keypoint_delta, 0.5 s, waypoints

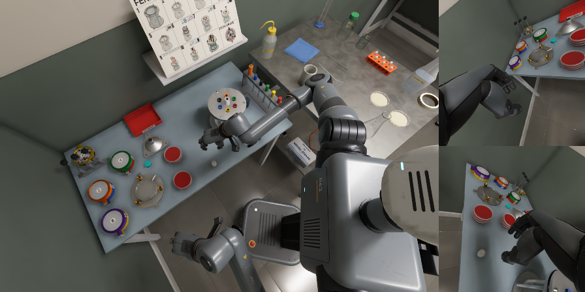R -50 858 369, -1 100 0, -100 -1 5, 44, tips 17 17 124, 26 77 125, 6 77 124, -13 40 66. L -125 798 -20, -1 100 -1, 99 1 -15, 37, tips 17 -20 124, 26 -73 125, 6 -73 125, -13 -40 66. Base. Camera 1043, -2 92 40, 100 2 0

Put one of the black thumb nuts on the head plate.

R606636567486501478509500527t500500500i500500500m500500500r500500500 L500500500504500499495500501t500500500i500500500m500500500r500500500 B500500500
